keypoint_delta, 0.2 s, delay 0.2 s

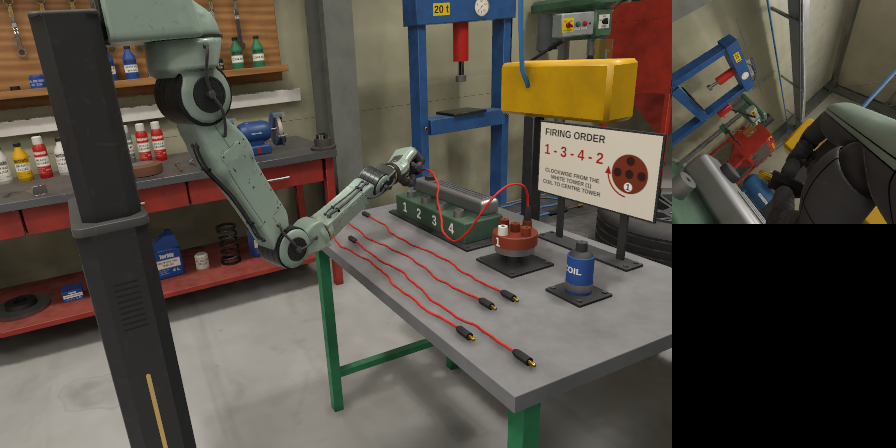R 225 392 1575, 59 58 55, 23 -78 58, 2, tips 22 41 128, 24 70 130, 8 54 76, -14 52 67. Base. Camera 575, -3 32 95, 100 8 0

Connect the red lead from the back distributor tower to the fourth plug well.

R516509473534475484525484483t502513494i503487493m500501498r500501498 B500500500
